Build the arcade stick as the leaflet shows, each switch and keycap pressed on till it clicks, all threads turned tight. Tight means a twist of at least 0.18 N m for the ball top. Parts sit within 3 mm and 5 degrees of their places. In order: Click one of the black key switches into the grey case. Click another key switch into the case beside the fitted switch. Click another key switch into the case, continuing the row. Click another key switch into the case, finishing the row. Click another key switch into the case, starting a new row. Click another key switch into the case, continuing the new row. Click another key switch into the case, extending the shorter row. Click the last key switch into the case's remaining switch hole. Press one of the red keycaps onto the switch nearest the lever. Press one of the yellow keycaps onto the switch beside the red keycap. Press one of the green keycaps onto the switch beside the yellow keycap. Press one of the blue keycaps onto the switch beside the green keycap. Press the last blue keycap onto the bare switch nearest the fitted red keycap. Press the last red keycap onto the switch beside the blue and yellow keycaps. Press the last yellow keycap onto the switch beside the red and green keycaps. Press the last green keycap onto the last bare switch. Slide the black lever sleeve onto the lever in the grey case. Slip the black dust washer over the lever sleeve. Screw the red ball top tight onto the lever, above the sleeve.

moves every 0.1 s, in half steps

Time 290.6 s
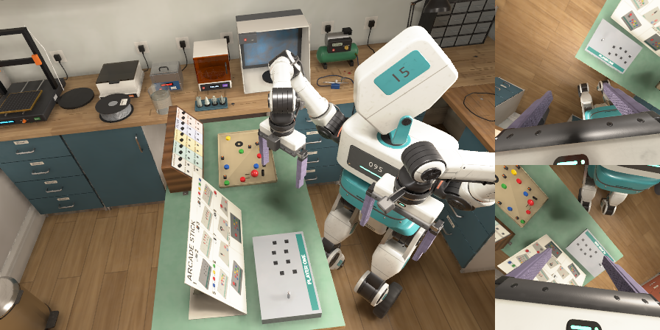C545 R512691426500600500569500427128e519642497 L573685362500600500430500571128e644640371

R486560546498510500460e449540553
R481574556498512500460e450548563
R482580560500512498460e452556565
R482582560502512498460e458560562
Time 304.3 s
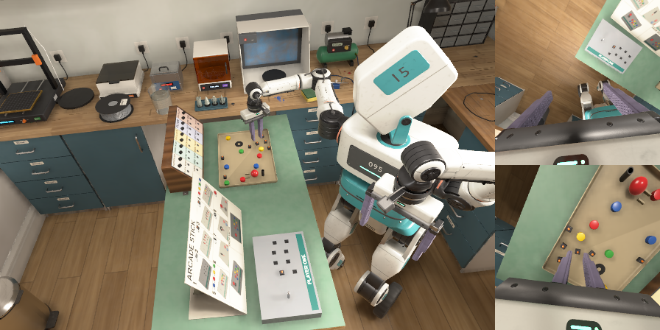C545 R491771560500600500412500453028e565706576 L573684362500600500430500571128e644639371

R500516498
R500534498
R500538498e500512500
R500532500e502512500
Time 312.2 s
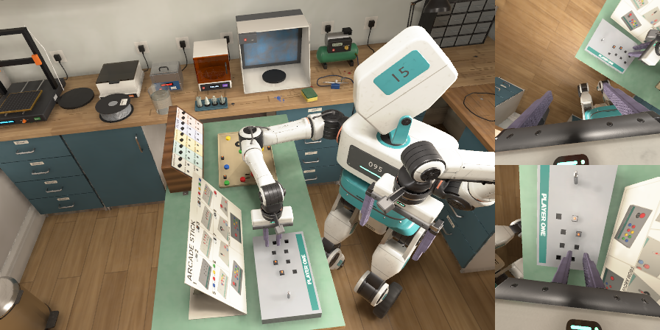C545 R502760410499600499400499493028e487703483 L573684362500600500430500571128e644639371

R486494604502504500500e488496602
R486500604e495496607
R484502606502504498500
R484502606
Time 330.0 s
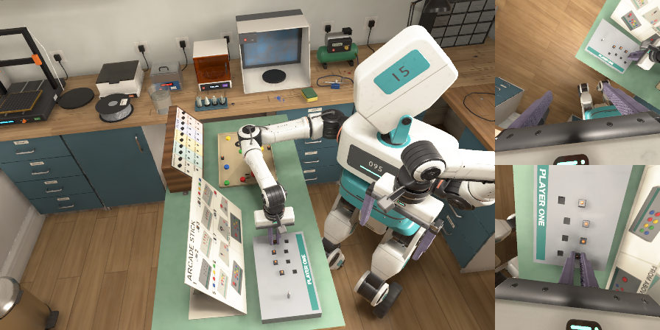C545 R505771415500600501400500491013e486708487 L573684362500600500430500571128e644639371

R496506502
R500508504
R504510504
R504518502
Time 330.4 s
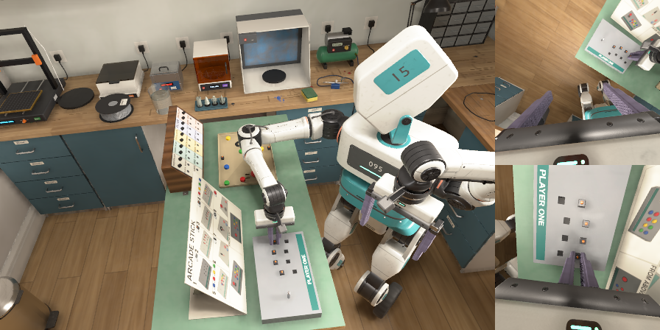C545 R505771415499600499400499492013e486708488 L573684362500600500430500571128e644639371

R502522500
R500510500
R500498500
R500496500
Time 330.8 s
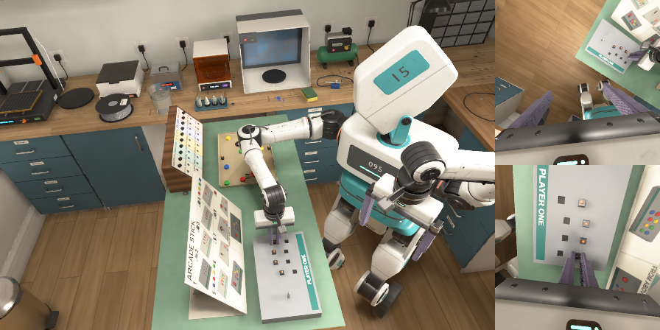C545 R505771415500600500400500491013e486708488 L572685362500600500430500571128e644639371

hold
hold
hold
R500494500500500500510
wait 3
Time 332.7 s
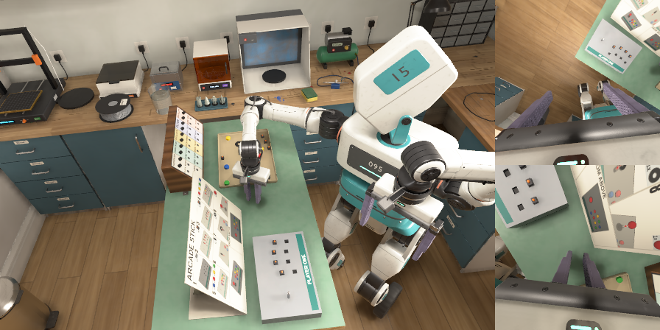C545 R486759458500600500410500544028e493704532 L573684362500600500430500571128e644639371

R454500599500534500500
R454500601500536500500
R456500601502536500500
R456500599502536502500
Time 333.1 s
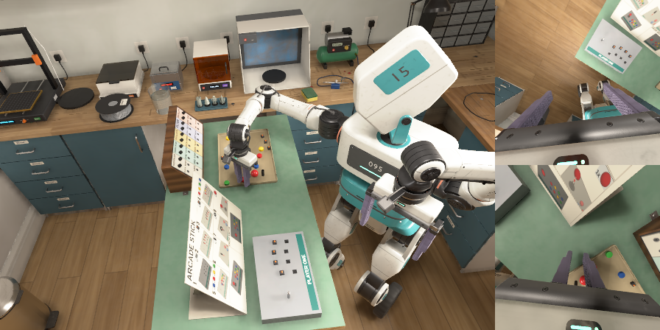C545 R476759480501600499425501566028e504704549 L573684362500600500430500571128e644639371

R454500599502536502500
R454500601502534500500e540502540
R456500601502534500500e538504534
R456500599500536500500e535504531
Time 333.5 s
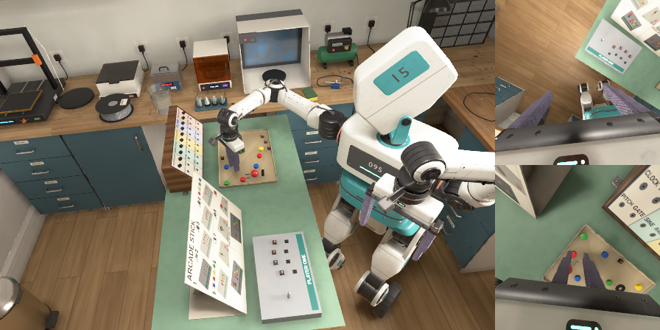C545 R466759503500600500446500584028e514704559 L573685362500600500430500571128e644640371

R456500599500536502500e528500523
R456504601502536502500e524502520
R456510599502534500500e517502512
R457526593502532500500
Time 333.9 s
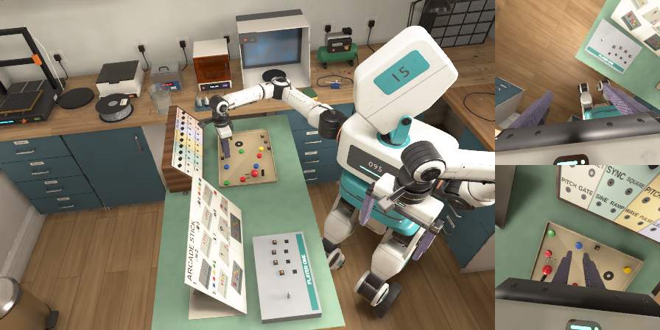C545 R456760524501600499470501595028e519705563 L573684362500600500430500571128e644639371

R462542582502530502500
R475550555502518502500
R488548525502508502500
R497530506
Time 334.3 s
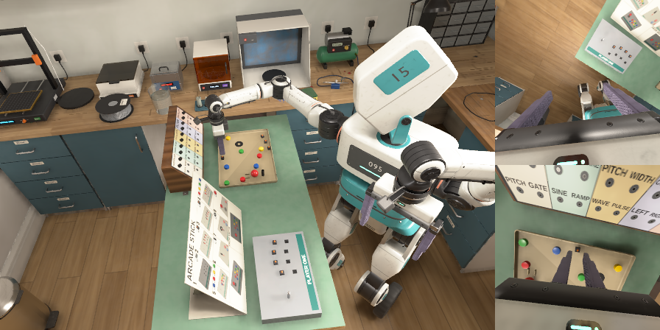C545 R450770537501600500485500599028e520704563 L573684362500600500430500571128e644639371

hold
hold
hold
R500516498500502500500
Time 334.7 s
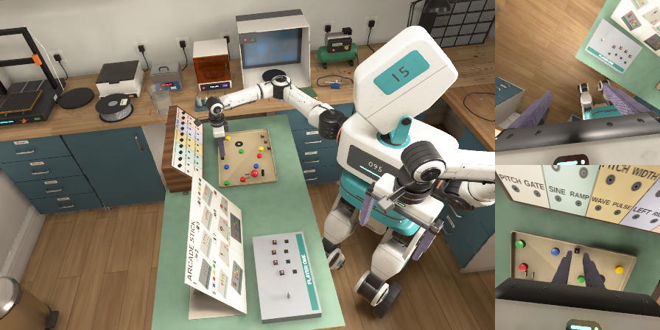C545 R450771537500600500485500599028e521704564 L573684362500600500430500571128e644639371

R500532496498504500500
R500538498
R500534500
R500518498
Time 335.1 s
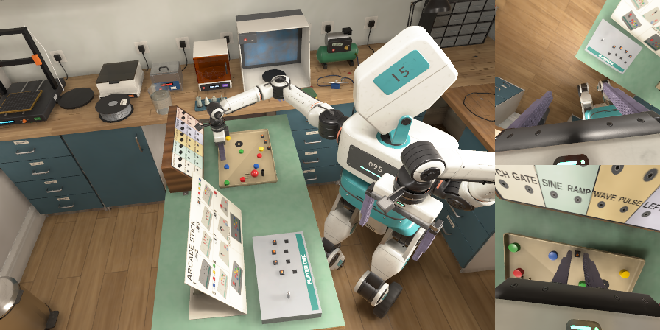C545 R450779537500600500487500599028e520704563 L573684362500600500430500571128e644639371

hold
R500500500
R500500500500500500472
hold
R500500500
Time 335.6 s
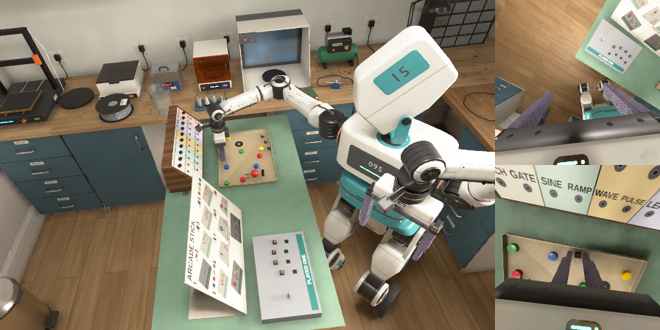C545 R450779537500600500487500599028e520704563 L573684362500600500430500571128e644639371

hold
hold
hold
R500496500
R502476498
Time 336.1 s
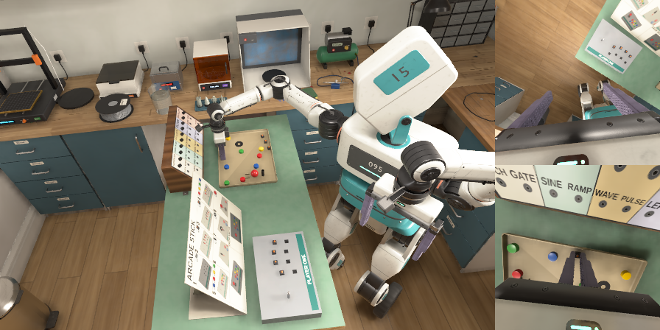C545 R450779537500600500487500599013e520704563 L573684362500600500430500571128e644639371

R505454491e500506504
R515438468
R525434445
R537450424
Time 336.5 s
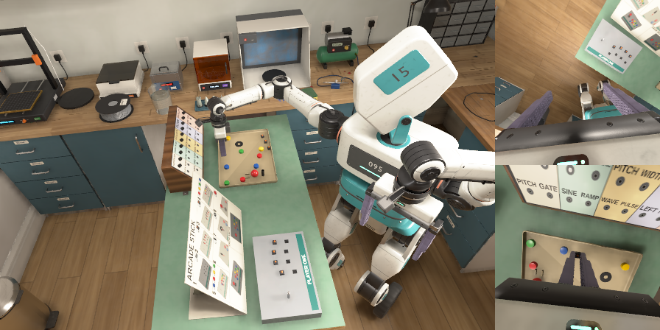C545 R453767530499600500487500599013e521704564 L573684362500600500430500571128e644639371

R543472409
R545490403500502498500
R544498401
R547500403
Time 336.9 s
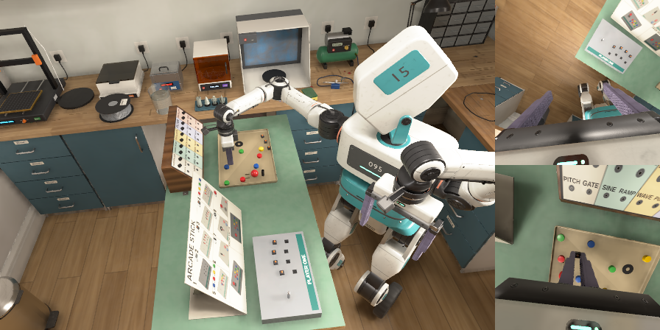C545 R463763509500600501488499599013e517704561 L573684362500600500430500571128e644639371

R547500403
R546500401
R546500401
R545500403
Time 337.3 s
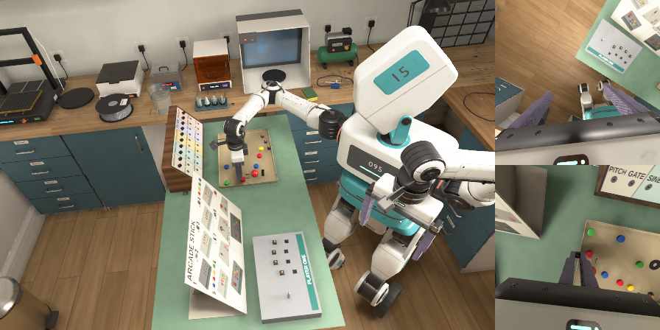C545 R473763488500600501488499599013e508704554 L573684362500600500430500571128e644639371

R545500403498502500500
R547500403
R547500403e451496430 Le498500500
R545500403
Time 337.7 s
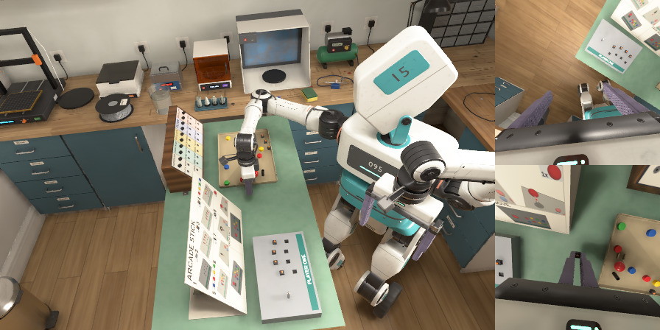C545 R483763466499600500489499599013e497705540 L573684362500600500430500571128e644639371

R545498403
R547502403500502498500
R547502403
R547500403
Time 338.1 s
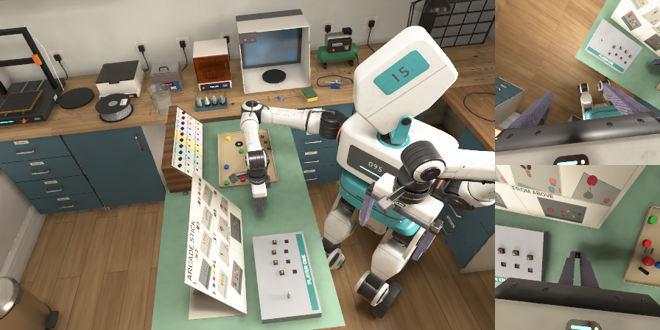C545 R494763445500600501490499599013e488704519 L573684362500600500430500571128e644639371

R545500403e482496401
R545500403e490492398
R545500403e498492398
R545498403498502500500
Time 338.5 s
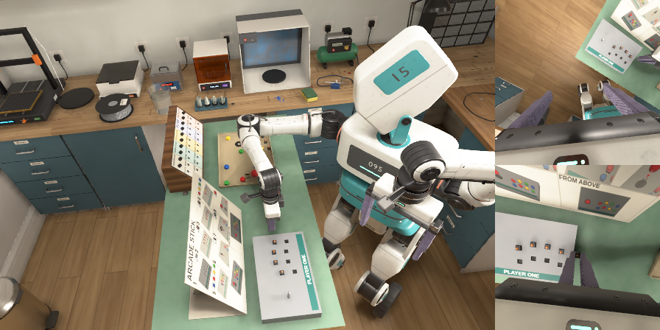C545 R504763423500600501490499599013e486703495 L573685362500600500430500571128e644640371

R547498403
R547500403
R545502403
R545504403
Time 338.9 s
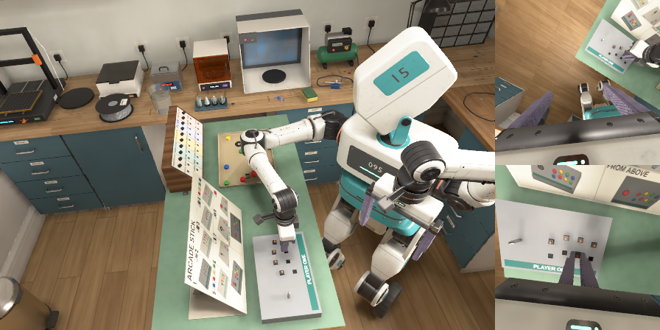C545 R514763402500600501491499600013e490703472 L573684362500600500430500571128e644640371

R543508409
R532518433
R518526460496502500500
R506520481
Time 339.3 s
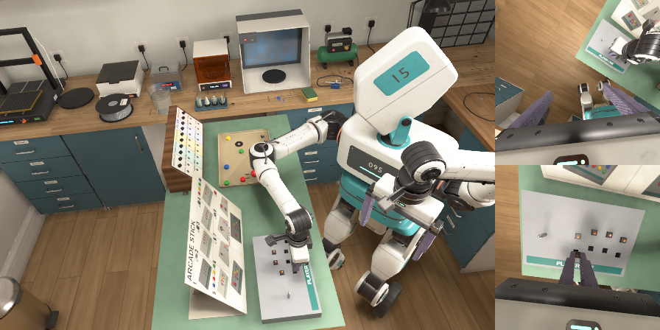C545 R521767387500600501492499600013e497704458 L573685362500600500430500571128e644640371

R499508494498500500500
hold
hold
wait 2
R500506502
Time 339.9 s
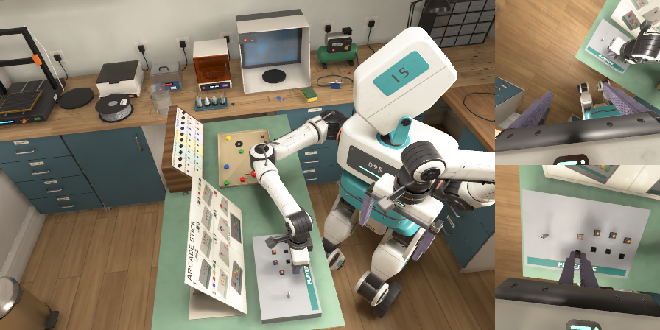C545 R521768386500600500492500600013e497705458 L573684362500600500430500571128e644640371

R500514502
R500518500
R500516500
R498510498
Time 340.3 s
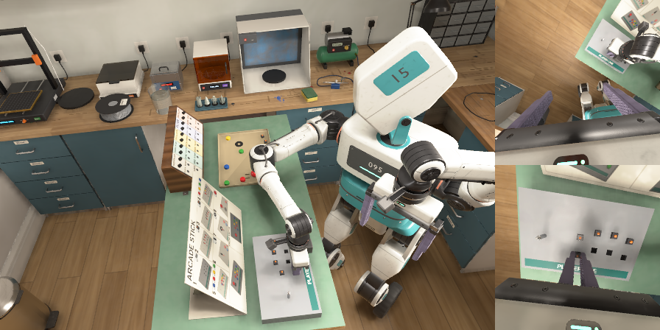C545 R521770386500600500492500600013e497706458 L573684362500600500430500571128e644640371

R496510500
R498504502
R502506504
R504508500
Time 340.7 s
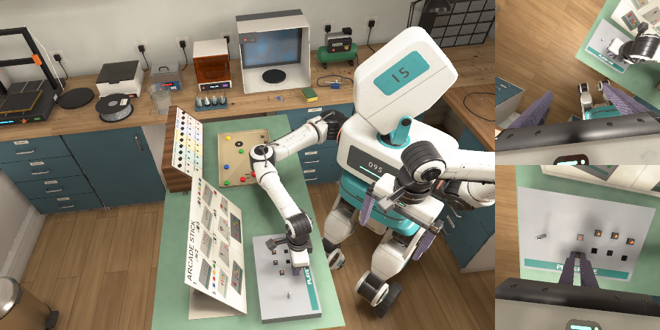C545 R521771386500600499492501600013e497706458 L573684362500600500430500571128e644640371

R504510496
R502518498
R500522500
R498510502
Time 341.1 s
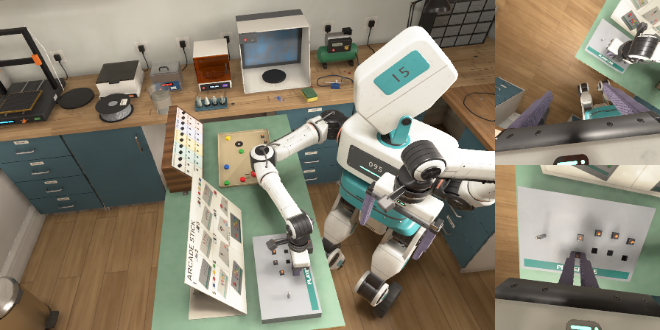C545 R521771386499600500492500600013e497706457 L573684363500600500430500571128e644640371

R500498500
R500496500
hold
R500494500
hold
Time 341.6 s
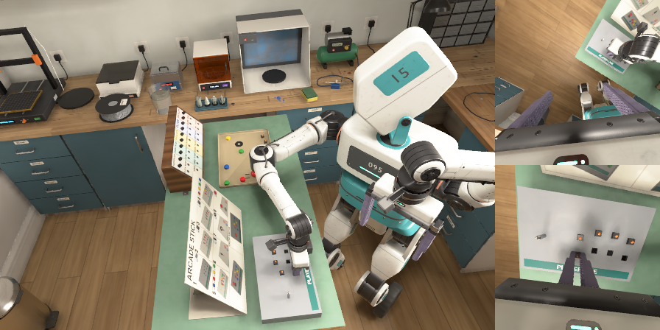C545 R521771386500600500492500600013e497706458 L573684362500600500430500571128e644640371

R500494500500500500510
hold
hold
hold
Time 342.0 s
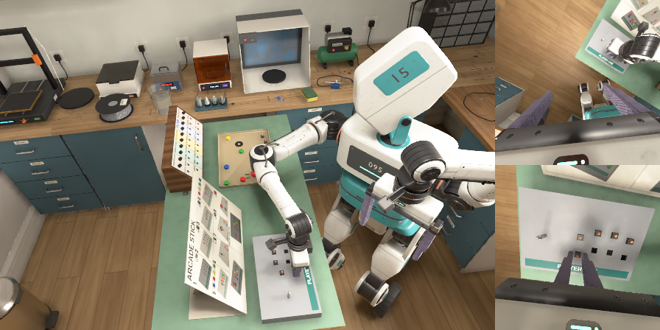C545 R521770386500600500492500600023e497706458 L573684362500600500430500571128e644640371

R500498502
R499480506
R498458516
R493450547
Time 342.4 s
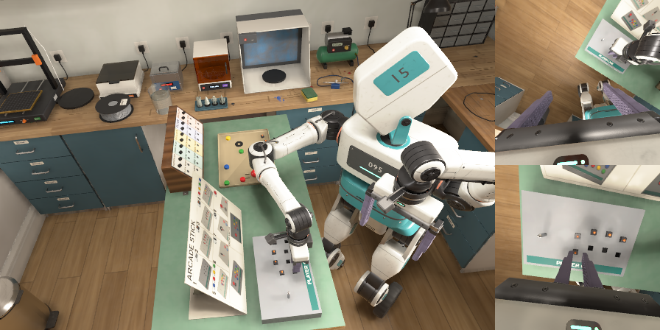C545 R521764389500600500492500600023e496704459 L573684362500600500430500571128e644640371

R483452576502500498500
R479468595
R480484604502502498500
R481494608502502498500
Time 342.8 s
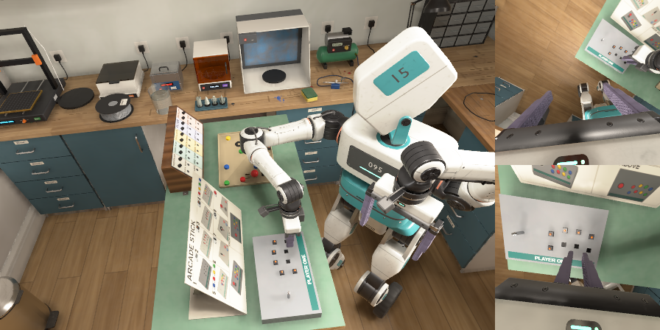C545 R517758410501600499492501600023e489701477 L573685362500600500430500571128e644640371

R478500607502502498500
R480502606502502496500
R480502606
R481502608
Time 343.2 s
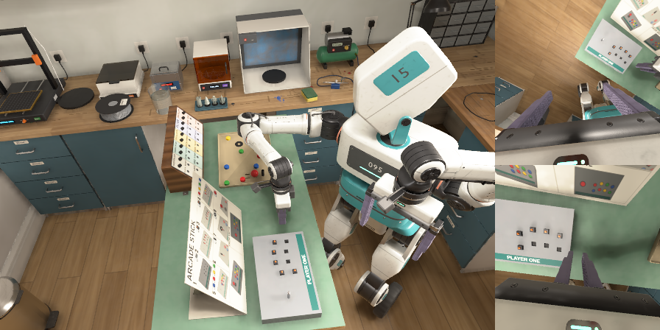C545 R512758433502600499493501600023e485703501 L573684362500600500430500571128e644640371

R481502608504502498500e513500613
R481502608504502496500e524500618
R483502608e536500617
R485502608502502498500
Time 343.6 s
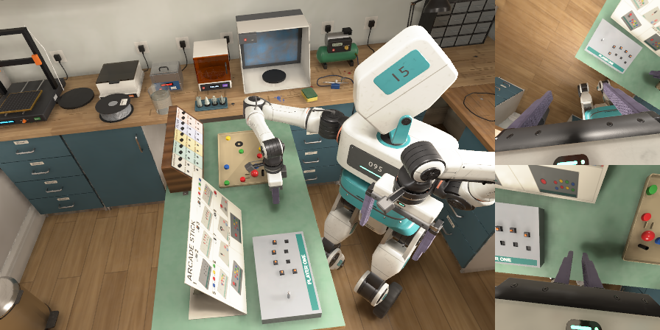C545 R508758457504600499495501600023e491703527 L573685362500600500430500571128e644639371

R484500606502502498500
R487500608
R489500608502500498500
R491500607502502498500
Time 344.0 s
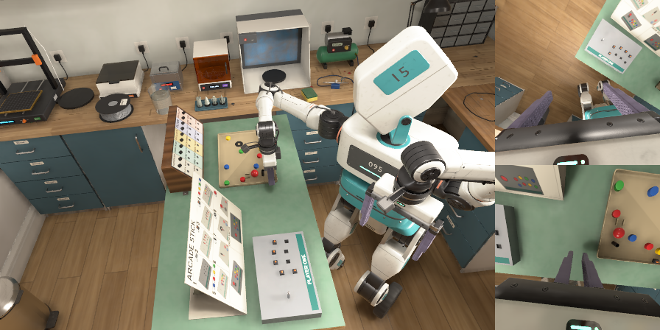C545 R505758481506600499496501600023e507704552 L573684362500600500430500571128e644639371

R491500607
R491500607502502498500
R493500607e600510558
R495500607502502498500e603504548
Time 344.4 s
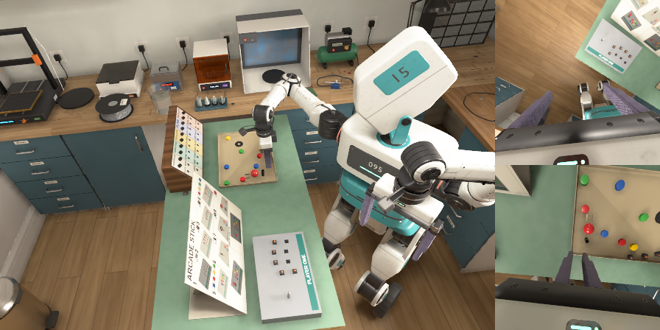C545 R503758504507600499497501600023e530705569 L573685362500600500430500571128e644640371

R497500609e608480538
R497500609504500498500e601464528
R497500609e588480517
R497500607502502500500e579496510
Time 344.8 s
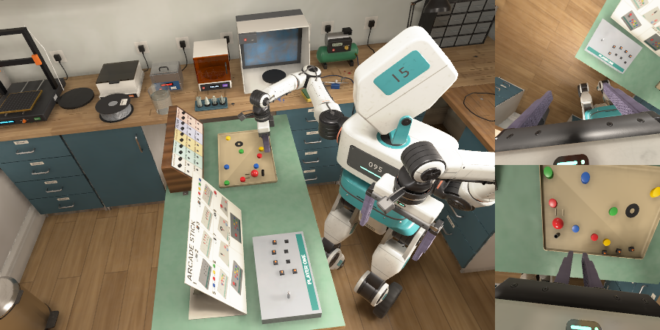C545 R503758525509600500497500600023e552701576 L573685362500600500430500571128e644640371

R497502607e569500505
R497506609502502498500e555502503
R496512605e540506500
R498532597502500498500e530506499
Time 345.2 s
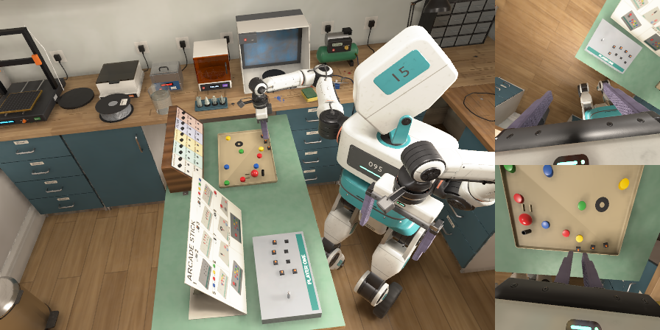C545 R502760552510600499499501600023e565702576 L573685362500600500430500571128e644639371

R498550583e524512500
R497554553
R498548524
R499528506502500500500
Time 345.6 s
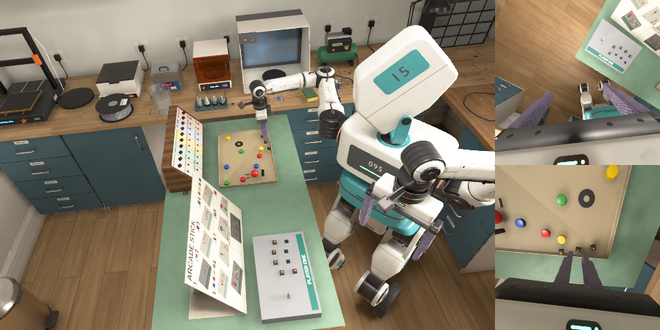C545 R502771562511599499499501600023e569704576 L573685362500600500430500571128e644639371

R498508500
hold
hold
R498516500500504500505
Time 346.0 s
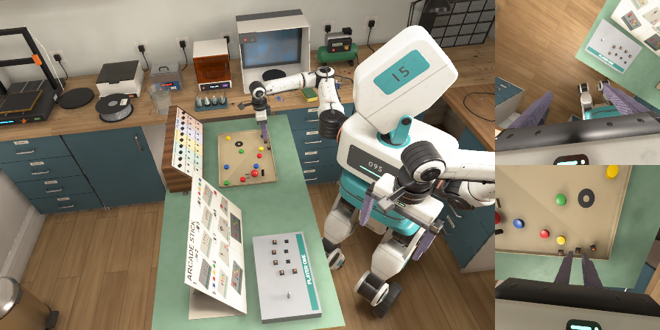C545 R502772562511599500500500600023e569704576 L573684362500600500430500571128e644639371

R498532500500506500500
R500538500
R500534500500502502500e504512500
R500518500e504510500
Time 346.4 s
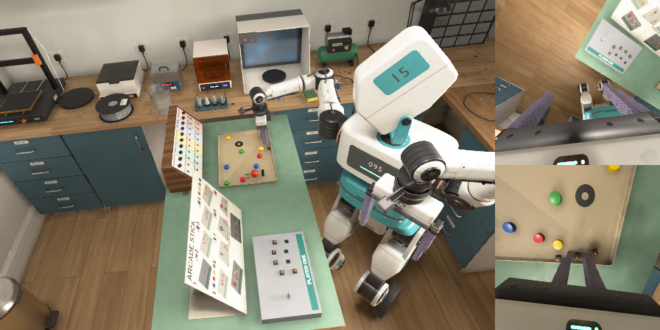C545 R502779562510599500503500600028e568706576 L573685362500600500430500571128e644640371

R500504500e502504500
Re500502500
R500500500500500500472
hold
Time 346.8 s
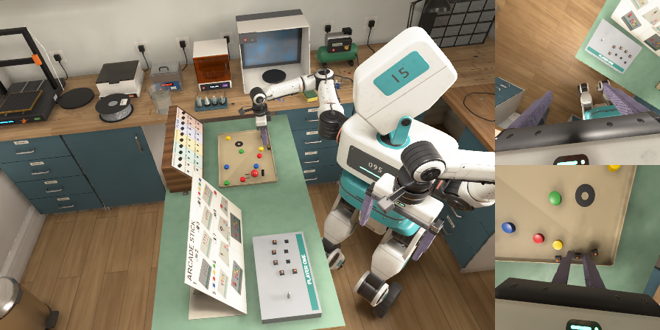C545 R502779562510599500503500600028e569706576 L573684362500600500430500571128e644640371

hold
hold
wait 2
R500496498
R500478496
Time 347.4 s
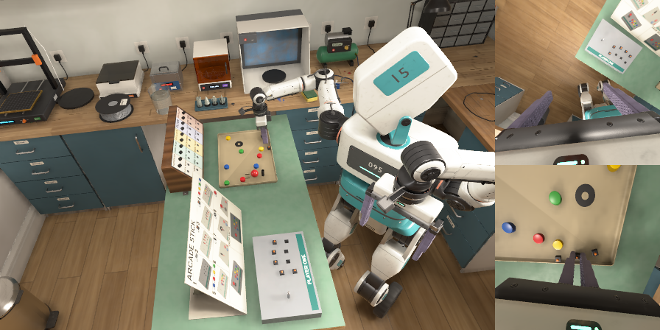C545 R502779562510599500503500600013e569706576 L573684362500600500430500571128e644640371

R501456488
R504444461e496490500
R507446431500498498500e482492500
R507462411e470494501
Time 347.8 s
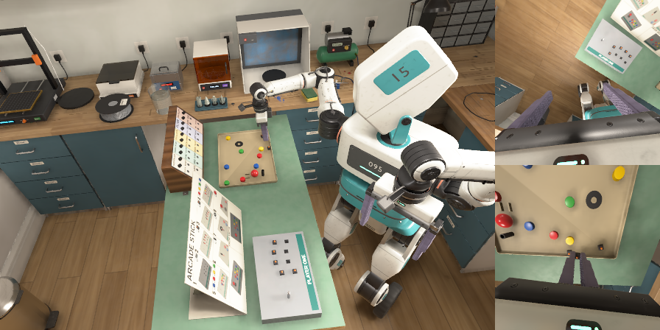C545 R502768553510600500502500600013e567704576 L573684362500600500430500571128e644639371

R508480399500498498500e462498502
R508492395
R510498395498498500500
R509500393
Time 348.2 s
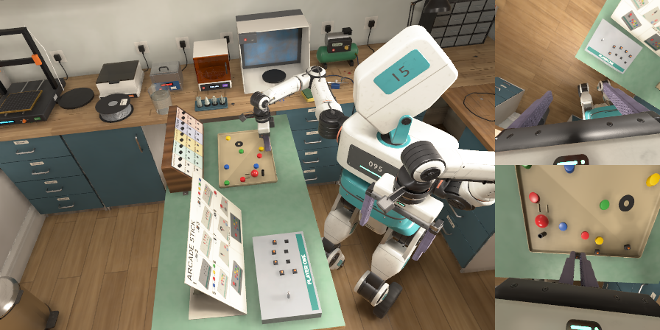C545 R504765531510599501500499600013e557703576 L573685362500600500430500571128e644639371

R507500393498498500500e418506488
R508502395498498498500
R510502395498498498500
R510500395
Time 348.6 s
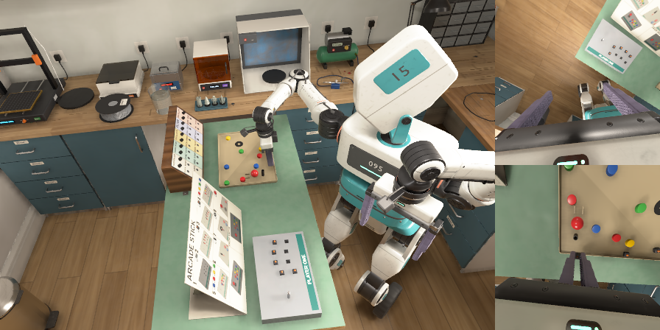C545 R506766507511599501499499600013e537703572 L573684362500600500430500571128e644639371

R507498393498498500500
R507500393
R510502395498498500500
R510500395498498500500
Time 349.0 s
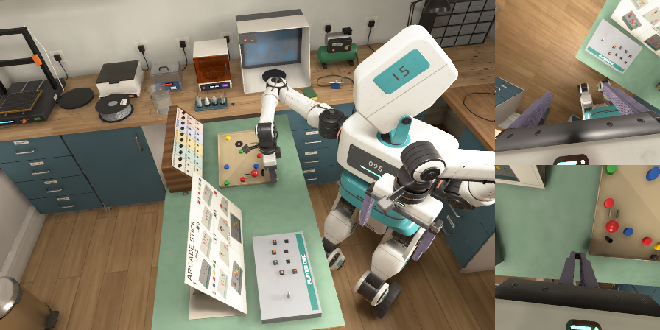C545 R508766484510599501497499600013e512703557 L573684362500600500430500571128e644639371

R510498395498498500500
R508500395498498500500
R508500395498498500500
R510500395498498500500
